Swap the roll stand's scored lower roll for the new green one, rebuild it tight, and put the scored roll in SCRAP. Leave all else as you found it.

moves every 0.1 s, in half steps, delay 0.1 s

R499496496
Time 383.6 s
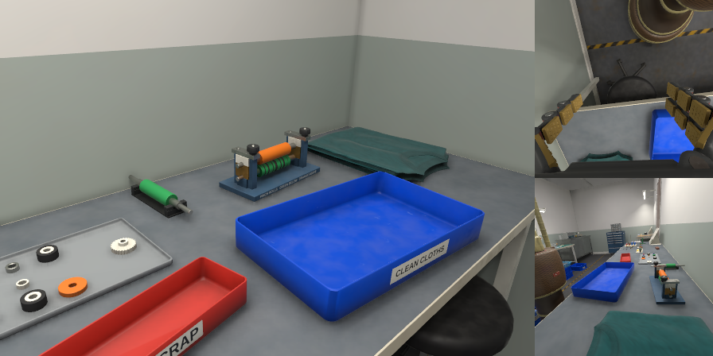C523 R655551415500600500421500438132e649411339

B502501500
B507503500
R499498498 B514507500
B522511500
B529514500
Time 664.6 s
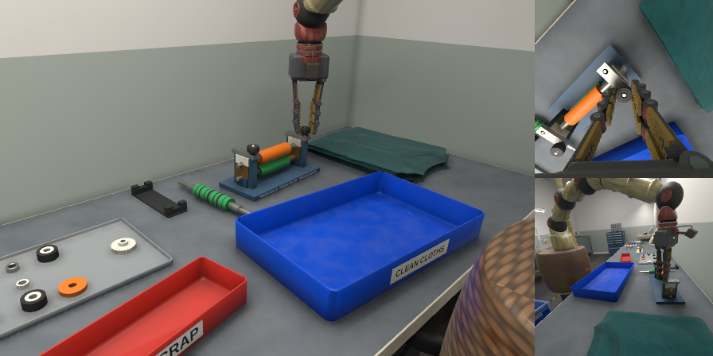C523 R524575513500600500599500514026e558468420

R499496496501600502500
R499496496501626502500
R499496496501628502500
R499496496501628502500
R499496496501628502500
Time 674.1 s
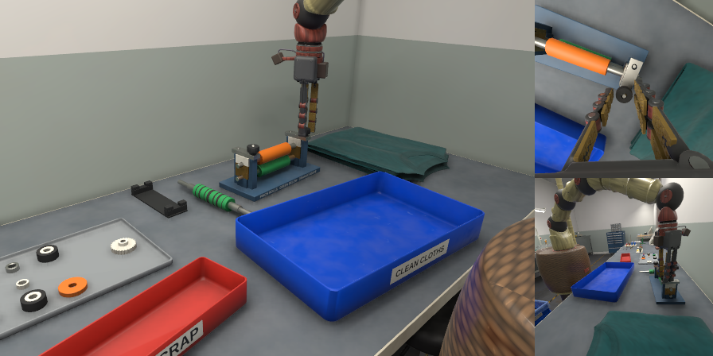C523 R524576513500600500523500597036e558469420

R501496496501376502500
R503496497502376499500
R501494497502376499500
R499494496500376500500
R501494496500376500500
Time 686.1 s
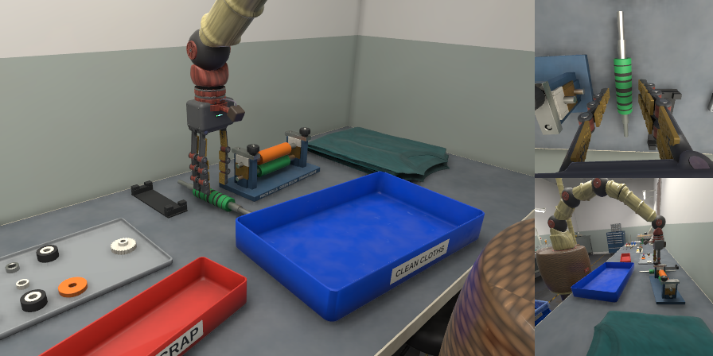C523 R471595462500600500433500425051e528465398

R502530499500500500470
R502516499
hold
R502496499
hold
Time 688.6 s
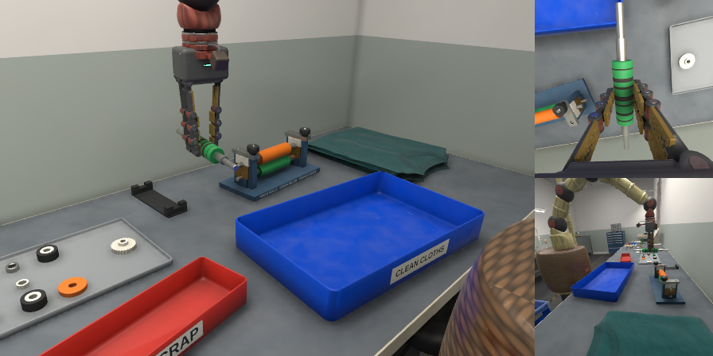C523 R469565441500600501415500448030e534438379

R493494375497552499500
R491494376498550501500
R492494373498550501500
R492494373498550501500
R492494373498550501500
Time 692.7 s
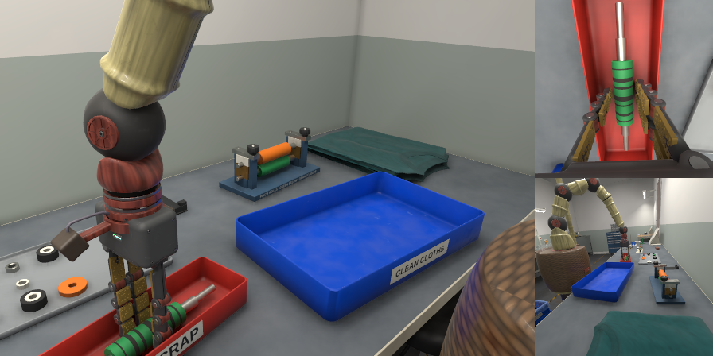C523 R463600356500600500420500560041e518442343

R504470499
R504442499
R502412499
R508400499500500500540
R521394494500500500540
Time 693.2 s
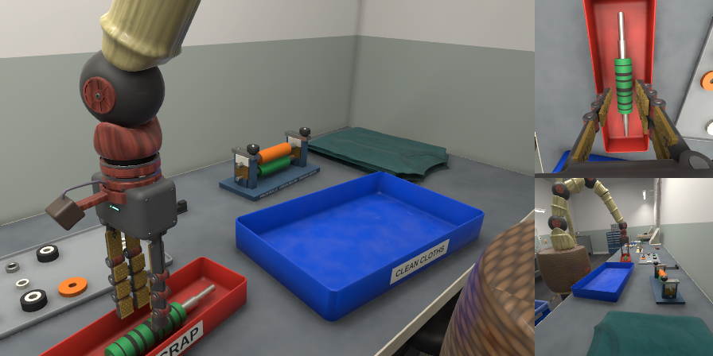C523 R463588356499600500420500560041e523436342

R541398489499500498540
R568408482501500497540
R590418478501500497540
R601426474499500498540
R597430475499500498535
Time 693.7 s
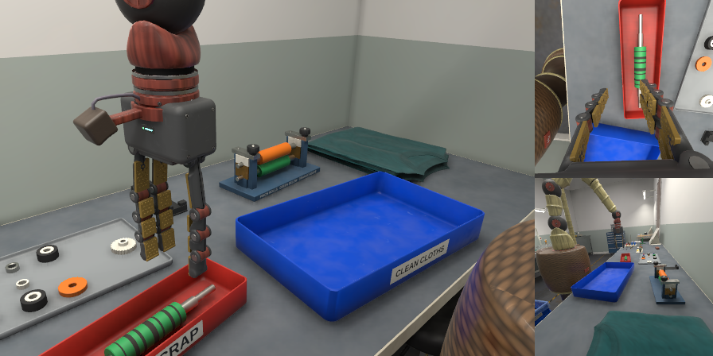C523 R481564352499600500420499560064e549415335

R578444480499500498500
R555460487
R529480492
hold
hold
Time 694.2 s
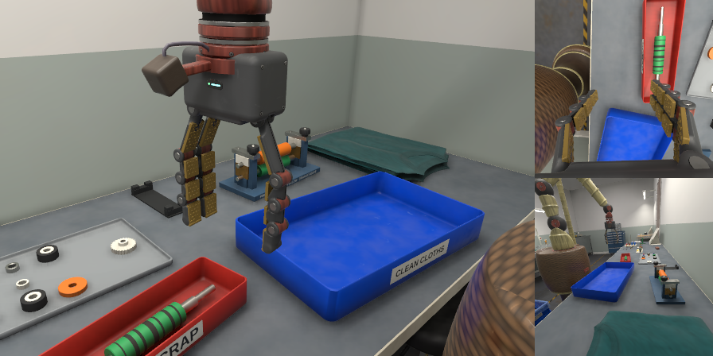C523 R493555349499600500420499560090e562410331

hold
hold
hold
hold
hold
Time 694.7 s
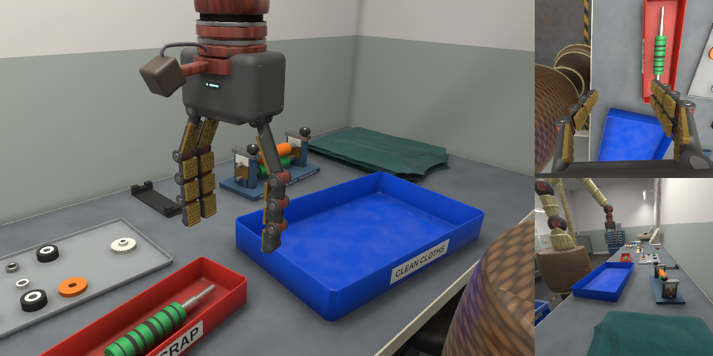C523 R492555349500600500420500560090e562410331

hold
hold
hold
hold
hold
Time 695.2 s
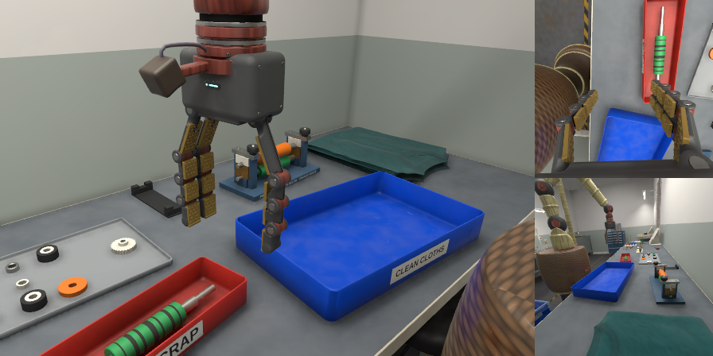C523 R492556349500600500420500560090e562410331

hold
hold
hold
hold
hold
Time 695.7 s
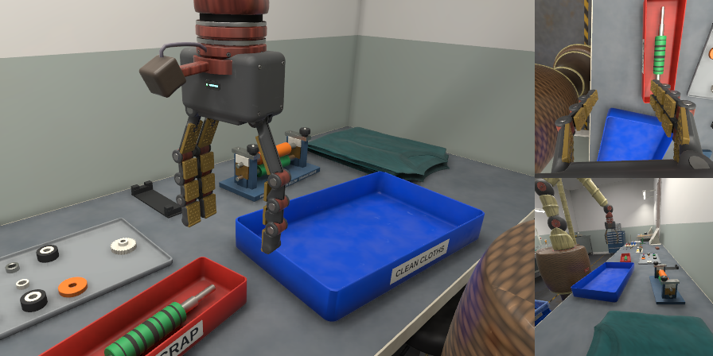C523 R492556349500600500420500560090e562410331

done
